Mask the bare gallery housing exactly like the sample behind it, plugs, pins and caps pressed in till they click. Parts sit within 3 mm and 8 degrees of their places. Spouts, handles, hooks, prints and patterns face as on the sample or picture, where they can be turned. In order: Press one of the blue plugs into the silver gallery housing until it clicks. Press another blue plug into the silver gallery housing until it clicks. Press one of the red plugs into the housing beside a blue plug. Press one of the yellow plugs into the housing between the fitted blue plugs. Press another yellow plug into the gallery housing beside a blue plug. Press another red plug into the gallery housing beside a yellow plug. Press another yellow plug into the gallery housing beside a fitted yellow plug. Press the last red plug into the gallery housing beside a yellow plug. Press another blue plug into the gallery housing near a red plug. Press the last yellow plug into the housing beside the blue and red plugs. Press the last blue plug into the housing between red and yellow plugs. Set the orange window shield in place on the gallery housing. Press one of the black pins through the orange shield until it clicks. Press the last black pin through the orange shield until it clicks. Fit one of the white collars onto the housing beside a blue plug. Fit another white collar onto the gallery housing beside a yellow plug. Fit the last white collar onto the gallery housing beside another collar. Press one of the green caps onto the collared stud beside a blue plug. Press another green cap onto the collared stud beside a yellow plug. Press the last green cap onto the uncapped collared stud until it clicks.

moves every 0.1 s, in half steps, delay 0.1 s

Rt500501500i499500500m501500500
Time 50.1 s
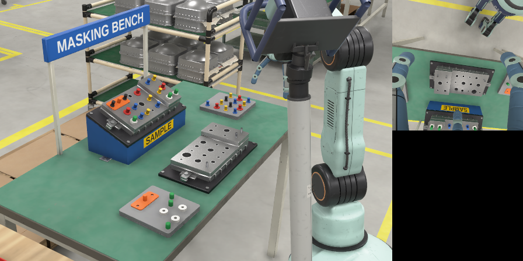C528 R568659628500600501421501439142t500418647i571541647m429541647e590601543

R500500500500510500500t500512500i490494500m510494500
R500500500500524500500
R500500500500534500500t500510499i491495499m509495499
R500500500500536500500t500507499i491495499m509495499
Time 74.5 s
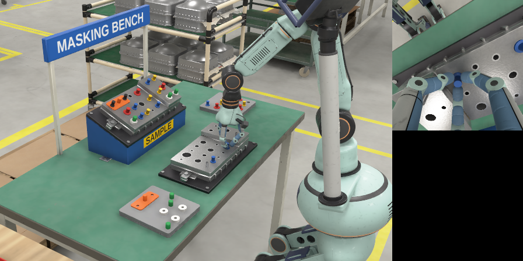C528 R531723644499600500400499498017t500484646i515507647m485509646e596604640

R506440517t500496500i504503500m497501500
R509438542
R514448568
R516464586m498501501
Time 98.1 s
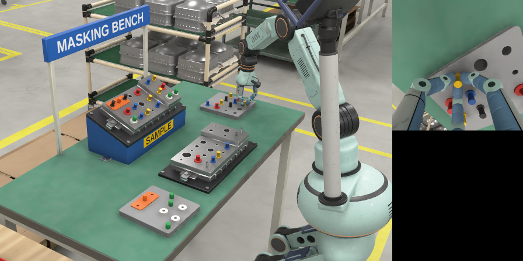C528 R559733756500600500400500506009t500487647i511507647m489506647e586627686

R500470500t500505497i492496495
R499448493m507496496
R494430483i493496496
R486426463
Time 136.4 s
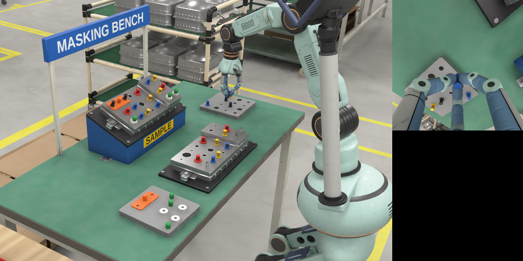C528 R535709720500600501401500516008t500489646i510505646m488506646e587611659

R467500403499474501500t500506497i491496495m509496495
R469500401497474500500t500507497i490495495m510495495
R467500403497476500500t500506497i491496495m509496495
R467502405499478501500t500507497i490495495m510495495
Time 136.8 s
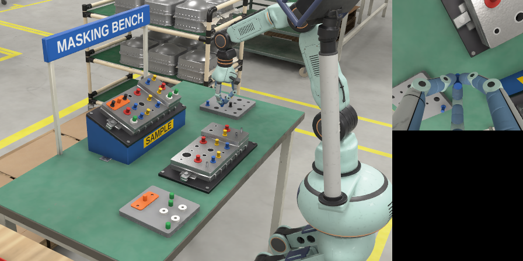C528 R529709701500600501400500498008t500489646i510506646m488506646e589608652

R466504404500478500500i489495494m511495494
R467506403500480500500
R471512412497484500500t500507496
R476516431497488500500
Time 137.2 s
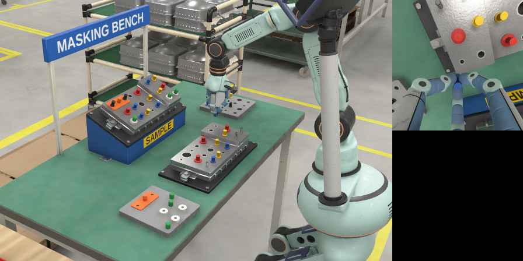C528 R521710680500600501402500482008t500489646i510506646m489507646e591607646

R484518453499490501500t500506497i491495495m509495495
R491518475499494501500t500505498i492496496m508496496
R496512490t500504498m507496496
Ri492497496
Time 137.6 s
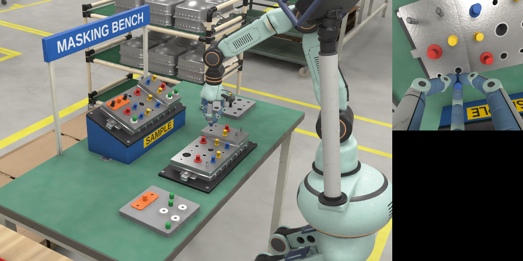C528 R517714668500600501403500475008t500489646i510506647m488507646e589607645

R500500500
hold
Rt500506497i491496495m510496495
R501504501t500510495i486493492m514493492
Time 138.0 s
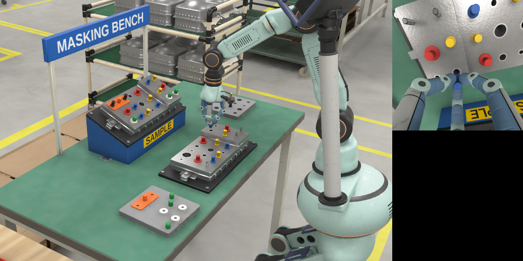C528 R517714668500600500403500475008t500489646i510506647m488506646e588607645

R504508501t500511495i485492491m515492492
R504510501m515492491
R501512501t500510495
R500516500
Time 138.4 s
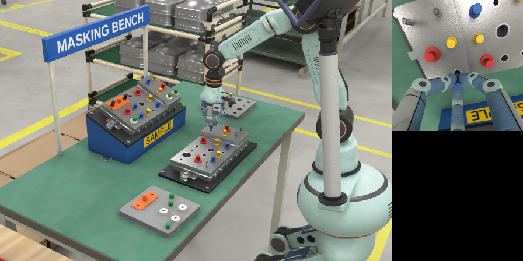C528 R518716668499600500403499475007t500490646i510506646m488507646e588607645

R500520500
R500522500
R500524500i484492490m516492491
R503526500t500512493i482490488m518491489
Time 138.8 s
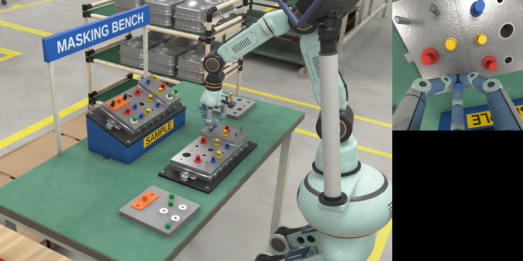C528 R518719668499600500403499475007t500490646i510506646m489506646e586608646

R503530500t500514492i480488486m519489488
R501526499i479488485m520489487
R503524500m519489488
R501516501t500515491
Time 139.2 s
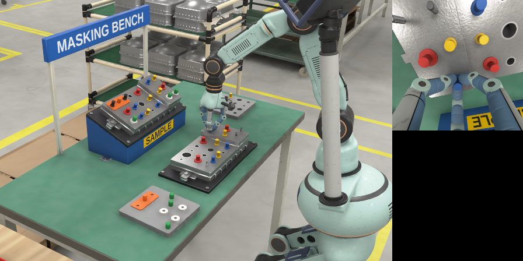C528 R518721668498600500403498475007t500489646i510505646m489506644e586608646

R501510501
R501502501
R500496500
R500496500
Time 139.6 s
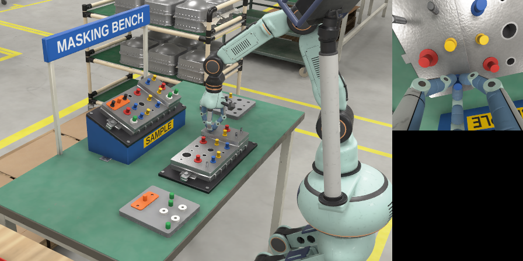C528 R518721668499600500403499475007t500490645i510506646m489506645e586608646

Rt500510495i485491491m514492492
Rt500512494i483490489m516491490
Rt500513493i481489488m519490489
Rt500511494i485491490m515492491
Rt500504498i495497497m505497497
R500500500t500499500i501501500m499501500
Rt500497500i503502500m497502500
R500498500t500496500i504502500m496502500
R500488500i503502500
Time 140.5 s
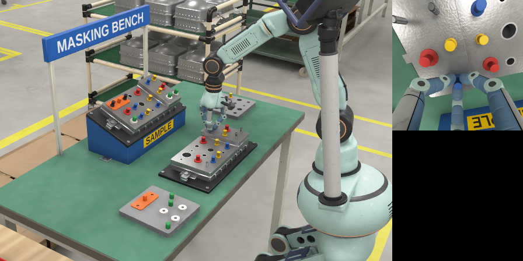C528 R518720668500600500403500475012t500487646i512507646m486507646e586608646

R501474501t500496500i503502500m499501500
R503464508i503502500
R506462523t500495501i504502501m498502501
R513468549500498500500
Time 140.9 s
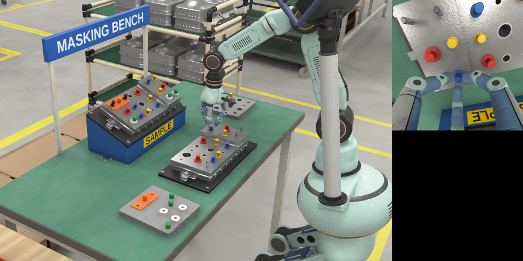C528 R518715669499600500403499475019t500483646i515509646m484509646e588607645

R519476575500494500500i502501500
R522486592499494499500
R523492602501494499500
R524496603501492499500
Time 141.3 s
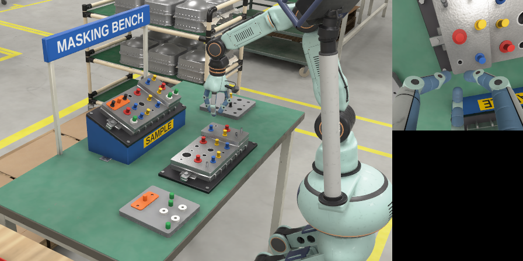C528 R522709684500600499404499471025t500480647i518510647m483510646e590607648

R526498602500492500500
R526500605501492501500
R524500603503490500500
R526500605501490499500m499500500
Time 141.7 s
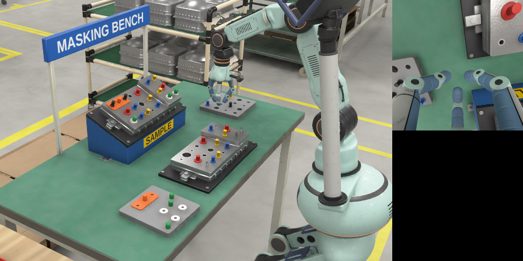C528 R528709710499600500406499465025t500479647i518510646m483510646e586611658

R524500603501492499500
R524500603503492500500
R526500605501490501500
R524502603501490501500
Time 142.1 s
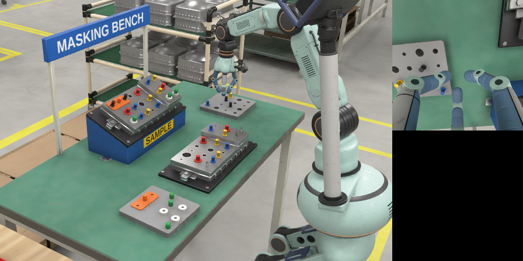C528 R533708731500600500409500459026t500479647i518510646m482510646e584616667

R524502603501492499500
R526506605501492499500
R523512602501492501500
R523524599501492501500
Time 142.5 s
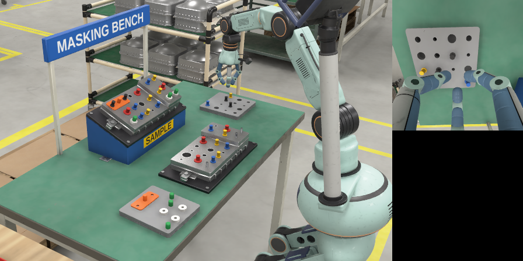C528 R539709754500600500412500453026t500479647i518510646m482510646e582625681

R523538590503492500500
R517554571503494500500
R511560548500496500500
R506552525
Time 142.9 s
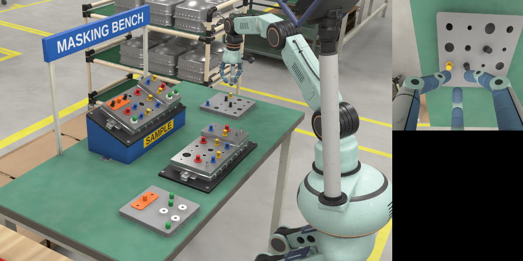C528 R544717773500600500415500448026t500479647i518510646m482510646e581640696

R501536510503498500500
R500520500
R499504499
hold
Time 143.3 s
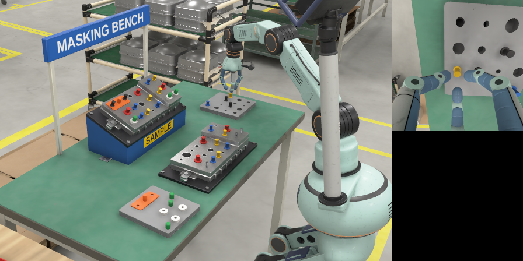C528 R545726777500600500416500446026t500479647i518510646m482510646e580645699

hold
R501506501
R504516501
R504526501
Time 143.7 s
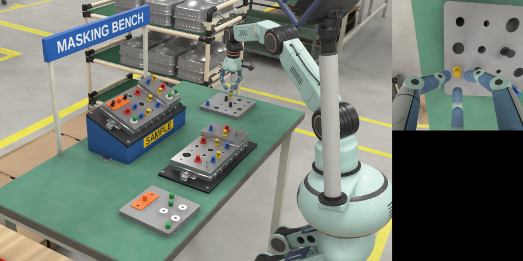C528 R545726777500600500416500446026t500479647i518510646m482510646e580645699

R501530501t500505500i496498500m504498500
R501528501
R500520500t500506500i496498500m504498500
R500510500t500506500i496498500m504498500
